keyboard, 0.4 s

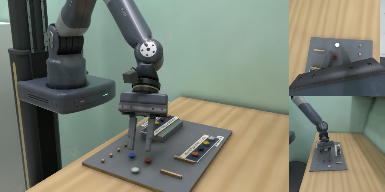R -6 297 588, -9 84 -54, -99 0 17, 28. Camera 355, 0 29 96, 100 -2 0

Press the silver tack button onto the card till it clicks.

> a6 f13 s21 e2
